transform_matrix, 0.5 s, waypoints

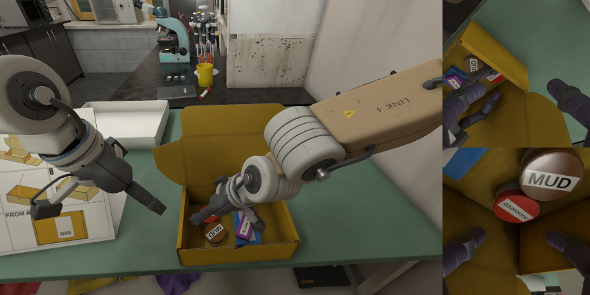R 416 14 54, 40 43 -81, -73 69 0, 59, tips 0 -38 146, 0 37 146. L 361 123 166, 27 -22 -94, 63 78 0, 61, tips 0 39 146, 0 -38 146. Base. Head -3 38. Camera 121 -4 463, 78 -4 -62, -5 -100 0
right matrix: -0.556 -0.726 0.404 0.416 -0.589 0.688 0.425 0.014 -0.587 -0.001 -0.810 0.054; gripper: 0.059; thumb: 0.000 -0.038 0.146; index: 0.000 0.037 0.146
left matrix: -0.729 0.631 0.267 0.361 0.592 0.776 -0.216 0.123 -0.343 0.001 -0.939 0.166; gripper: 0.061; thumb: 0.000 0.039 0.146; index: 0.000 -0.038 0.146
base: 0.000 0.000 0.000
head: -0.052 0.665

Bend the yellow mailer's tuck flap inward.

right matrix: -0.631 -0.654 0.418 0.407 -0.540 0.756 0.369 -0.027 -0.557 0.007 -0.830 0.139; index: 0.000 0.038 0.146
left matrix: -0.730 0.630 0.265 0.360 0.595 0.776 -0.209 0.123 -0.338 0.005 -0.941 0.166; thumb: 0.000 0.040 0.146
head: -0.049 0.664
